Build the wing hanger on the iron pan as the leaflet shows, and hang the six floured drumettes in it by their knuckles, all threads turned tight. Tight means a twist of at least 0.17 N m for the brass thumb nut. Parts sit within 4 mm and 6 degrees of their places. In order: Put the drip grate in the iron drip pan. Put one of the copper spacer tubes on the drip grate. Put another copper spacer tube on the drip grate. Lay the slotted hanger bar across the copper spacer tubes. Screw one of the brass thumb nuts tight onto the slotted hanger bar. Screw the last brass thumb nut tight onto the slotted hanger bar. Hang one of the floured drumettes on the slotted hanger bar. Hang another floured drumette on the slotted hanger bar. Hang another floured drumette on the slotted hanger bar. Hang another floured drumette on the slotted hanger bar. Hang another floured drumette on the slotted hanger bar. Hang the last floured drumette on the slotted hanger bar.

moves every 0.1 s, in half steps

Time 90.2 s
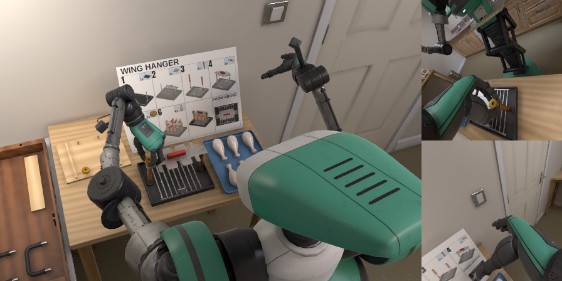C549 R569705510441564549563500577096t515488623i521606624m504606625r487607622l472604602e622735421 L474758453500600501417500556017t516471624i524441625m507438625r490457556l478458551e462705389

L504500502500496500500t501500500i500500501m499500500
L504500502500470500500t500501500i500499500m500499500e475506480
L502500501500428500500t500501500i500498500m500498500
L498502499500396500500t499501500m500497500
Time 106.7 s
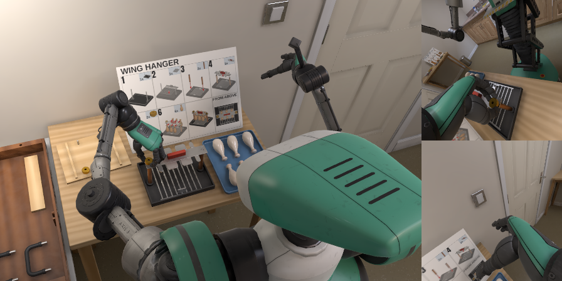C549 R569705510441564549563500577096t515488623i521606624m504606625r487607622l472604602e622735421 L474759453500600501409500542017t515470624i523439625m506438625r490457556l478458551e459707386

L505498498497536501500
hold
Lt498486496i500504499m500504498
hold
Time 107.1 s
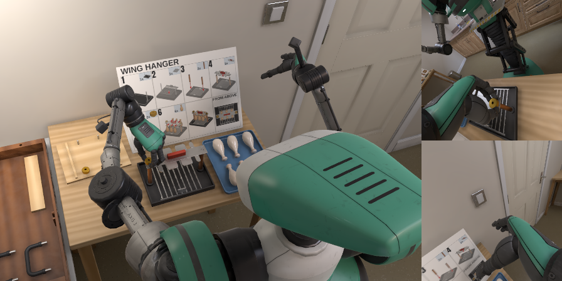C549 R568705510441564549563500577096t515488623i521606624m504606625r487607622l472604602e622735421 L474759453500600500417500556017t515470624i523439624m506438625r490457556l478458551e463705389

L504498500t499492498i500502500m500502499
L504498500500496500500t501499500i499500500m500501500
L504498500500474500500t501501500i499499500m500499500
L504500500500432500500t500501500i499498500m500499500
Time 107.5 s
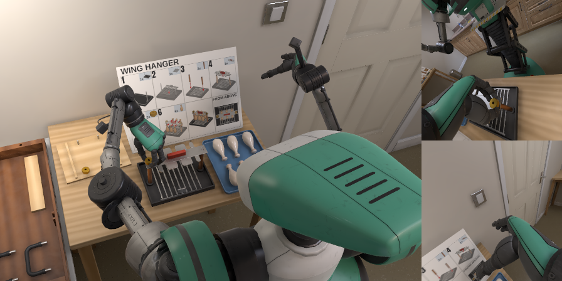C549 R569705510440564549563500577096t515488623i521606624m504606625r487607622l472604602e622735421 L474759454500600500414500551019t515472624i523438625m506438625r490457556l478458551e461706388

L500500500499398502500t500501500i500498500m500497500e422536413
L496500498500382500500t500501500i500498500m500497500
L496498498501378498500
L498500499501378498500t501500499
